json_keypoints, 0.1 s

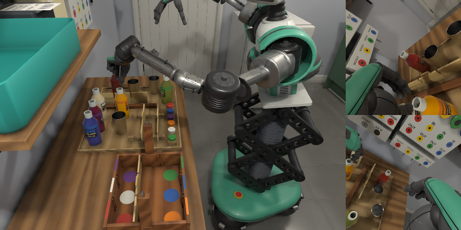R 484 -4 371, 0 0 -100, 100 0 0, 96, tips 15 -12 123, 21 106 124, 4 106 125, -13 107 122, -28 104 102. L 653 206 192, 25 -2 -97, -48 87 -15, 13, tips 15 -32 125, 23 -61 125, 7 -61 125, -10 -40 66, -21 -40 59. Base. Camera 299 1026 641, 14 -80 -58, -99 -17 0
{"right": {"points": [484.0, -3.4, 490.9, 425.9, -3.5, 371.0, 541.9, -3.5, 370.8], "thumb": [14.9, -12.0, 123.1], "index": [21.1, 105.6, 124.2], "middle": [3.9, 106.3, 125.3], "ring": [-12.5, 106.7, 121.6], "little": [-28.1, 104.4, 102.2]}, "left": {"points": [622.7, 208.3, 307.7, 645.2, 220.0, 189.3, 661.1, 191.1, 194.1], "thumb": [14.7, -32.4, 124.7], "index": [23.4, -60.6, 125.4], "middle": [6.5, -60.9, 125.0], "ring": [-9.6, -40.2, 65.9], "little": [-21.5, -39.5, 59.0]}, "base": [0.0, 0.0, 0.000]}

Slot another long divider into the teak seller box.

{"right": {"points": [483.9, -3.6, 491.0, 425.6, -3.6, 371.1, 541.6, -3.5, 370.9]}, "left": {"points": [638.2, 163.9, 291.6, 665.2, 172.8, 173.8, 676.8, 141.7, 178.9], "thumb": [14.7, -32.1, 124.4], "index": [23.4, -60.3, 125.4], "middle": [6.6, -61.2, 125.0], "ring": [-9.9, -39.6, 65.1], "little": [-21.3, -39.5, 58.7]}, "base": [0.1, 0.0, 0.000]}
